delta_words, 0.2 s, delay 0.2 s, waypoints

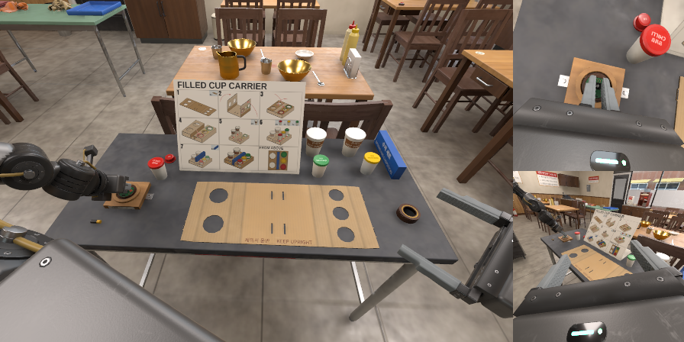R 264 317 195, -67 7 74, 70 -28 66, 110. L -408 559 474, 3 81 59, 100 0 -4, 11. Base. Head 27 46. Camera 604, 0 72 70, 100 0 0

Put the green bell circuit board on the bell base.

R up 1 L down 4 tipaway 0 close 3 B500500500 E503500
